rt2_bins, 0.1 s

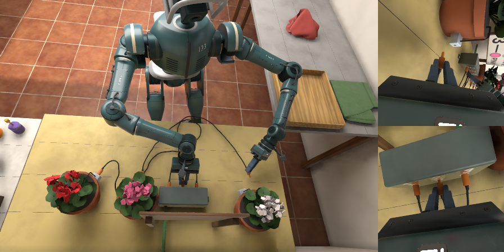R 596 -75 53, 48 -9 -87, -19 -98 0, 13. L 592 236 55, 55 -58 -60, 7 -68 73, 13. Base. Camera 778 -195 966, -43 19 -88, 18 98 12

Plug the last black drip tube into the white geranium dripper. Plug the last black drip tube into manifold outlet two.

0 130 127 128 128 128 128 255 128 128 128 128 128 128 255 128 128 128
